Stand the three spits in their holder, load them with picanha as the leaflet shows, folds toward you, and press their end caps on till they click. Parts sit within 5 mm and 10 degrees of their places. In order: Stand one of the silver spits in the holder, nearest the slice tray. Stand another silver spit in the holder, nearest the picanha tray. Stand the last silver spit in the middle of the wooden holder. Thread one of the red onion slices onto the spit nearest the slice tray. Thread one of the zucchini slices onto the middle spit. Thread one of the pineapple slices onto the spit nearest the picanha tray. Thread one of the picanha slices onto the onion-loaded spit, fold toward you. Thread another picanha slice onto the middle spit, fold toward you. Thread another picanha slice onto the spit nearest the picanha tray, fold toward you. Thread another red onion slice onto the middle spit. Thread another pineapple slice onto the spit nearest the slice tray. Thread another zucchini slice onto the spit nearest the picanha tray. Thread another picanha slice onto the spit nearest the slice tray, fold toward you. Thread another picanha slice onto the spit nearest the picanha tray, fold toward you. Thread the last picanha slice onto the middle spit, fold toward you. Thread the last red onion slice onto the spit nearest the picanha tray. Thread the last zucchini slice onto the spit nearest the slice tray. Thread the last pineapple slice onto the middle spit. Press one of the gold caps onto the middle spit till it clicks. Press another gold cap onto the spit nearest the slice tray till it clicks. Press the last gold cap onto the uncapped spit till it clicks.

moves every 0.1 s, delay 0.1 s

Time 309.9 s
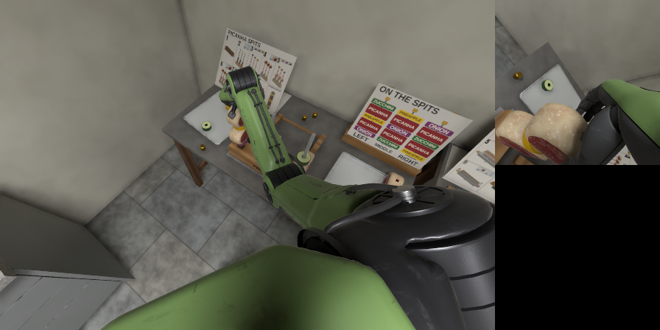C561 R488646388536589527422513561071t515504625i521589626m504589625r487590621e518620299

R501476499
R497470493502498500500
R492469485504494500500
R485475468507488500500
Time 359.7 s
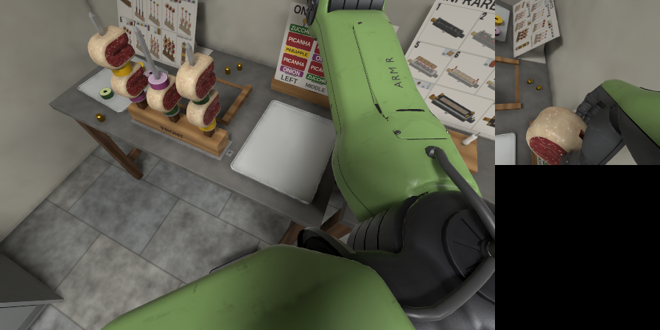C561 R525543404524597492463517591048t515515624i521578625m503577625r488577621e530541335

R437499492500489500500
R437499490501489500500
R437500489501489500500
R438499488501489500500
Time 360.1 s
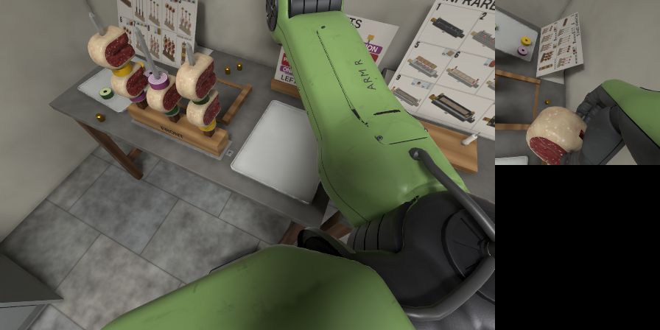C561 R497544401525597496448517584048t515515624i521578625m503577625r488577621e515541333

R438499486502489501500
R438499484503490501500
R438499482503490501500
R439499481503489502500
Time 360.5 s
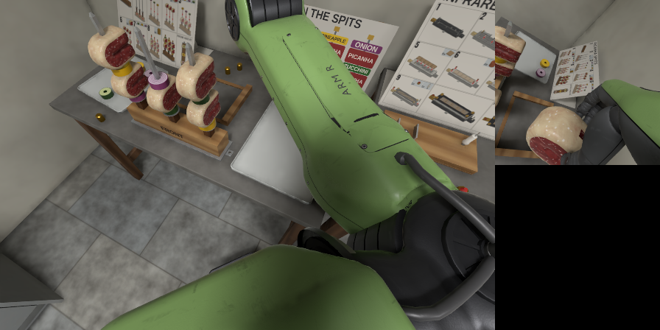C561 R471545395524597503435514574048t515515624i521578625m503577625r488577621e501541329

R440499479504489502500
R441500478505490503500
R441501477505490504500
R444502477505490504500
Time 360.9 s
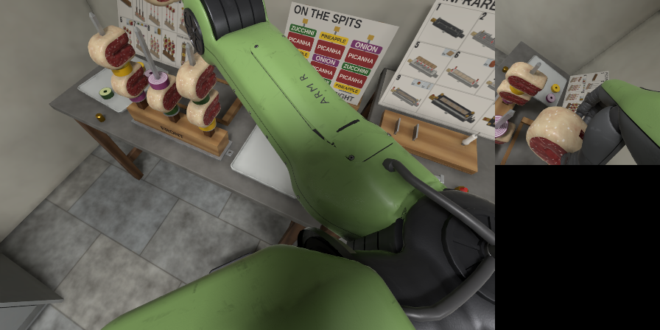C561 R445545387519597512423507564048t515515624i521577625m503577625r488577621e488541323

R453501479504491503500
R466500483503494503500
R482499490502497502500
hold
